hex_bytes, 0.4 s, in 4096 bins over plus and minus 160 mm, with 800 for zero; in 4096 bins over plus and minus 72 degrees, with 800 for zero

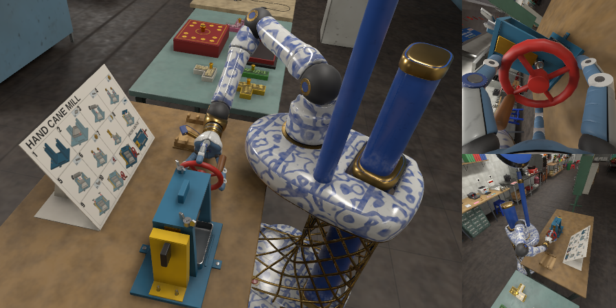R -30 703 730, -16 19 -97, 3 98 19, 128, tips 0 -72 148, 61 36 149, -63 36 148. Base. Camera 807, 5 65 76, 100 -8 0

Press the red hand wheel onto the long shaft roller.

8008398838057FE80634F800800800800800800800800800800800800
